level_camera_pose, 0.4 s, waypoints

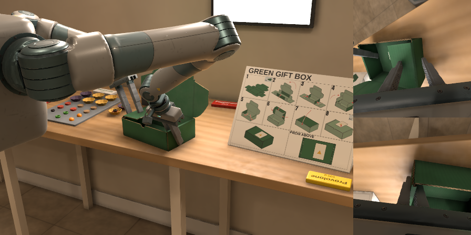R -13 610 1301, 30 89 34, -76 0 65, 9. L -182 549 1453, 33 91 -27, -70 42 58, 55. Base. Camera 633, -1 37 93, 100 3 0
R497652575530589534424500565009 L454637613533591473430542558055 B500500500

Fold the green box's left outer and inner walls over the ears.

R497653575529589534424500565007 L456642612530595493430527566039
